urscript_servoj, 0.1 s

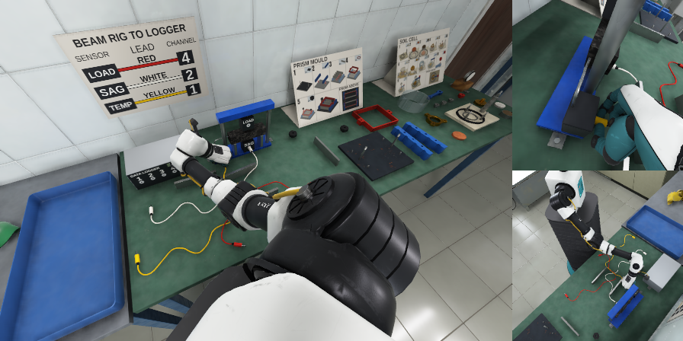R joints 33 13 52 -23 -90 127, 501 -464 26, 27 -8 -96, -61 -78 -11, 0, tips 14 39 104, 18 59 108, 7 45 62, -10 43 56, -22 42 51. Torso joints 426. Base. Head -55 51. Camera 35 -66 703, 36 -51 -78, -82 -57 0
servoj([0.5727, 0.2269, 0.9002, -0.3965, -1.5729, 2.2218])
rq_move(255)
set_thumb([0.014, 0.039, 0.104])
set_index([0.018, 0.059, 0.108])
set_middle([0.007, 0.045, 0.062])
set_ring([-0.010, 0.043, 0.056])
set_little([-0.022, 0.042, 0.051])
set_torso([0.426])
set_base([0.000, 0.000, 0.0000])
set_head([-0.9588, 0.8911])

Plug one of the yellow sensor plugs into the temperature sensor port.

servoj([0.5660, 0.2258, 0.9123, -0.3997, -1.5691, 2.2123])
set_thumb([0.021, 0.060, 0.090])
set_index([0.024, 0.034, 0.090])
set_middle([0.006, 0.045, 0.062])
set_base([0.000, 0.000, 0.0002])
set_head([-0.9567, 0.8912])
